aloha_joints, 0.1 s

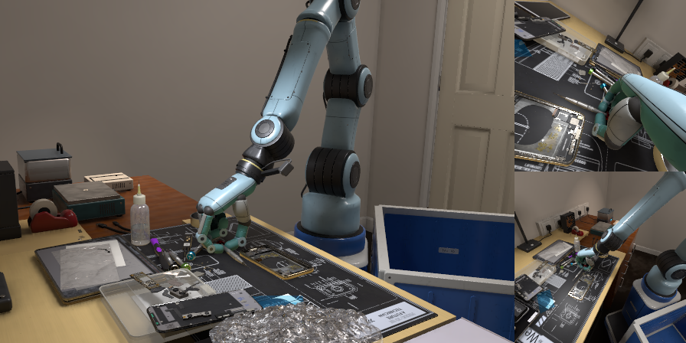R joints -70 -18 37 125 91 -15 -63, 437 429 -5, -4 10 -99, 78 63 3, 0, tips 21 45 127, 22 66 129, 8 52 78, -11 48 71, -25 48 64. Camera 180 1314 361, 21 -96 -21, -98 -21 2
[-1.227, -0.319, 0.642, 2.176, 1.586, -0.258, -1.093, 0.00, 0.021, 0.045, 0.127, 0.022, 0.066, 0.129, 0.008, 0.052, 0.078, -0.011, 0.048, 0.071, -0.025, 0.048, 0.064]

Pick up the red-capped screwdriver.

[-1.227, -0.319, 0.641, 2.176, 1.585, -0.258, -1.093, 0.00, 0.021, 0.048, 0.126, 0.022, 0.062, 0.128, 0.008, 0.053, 0.075, -0.012, 0.049, 0.068, -0.025, 0.049, 0.061]
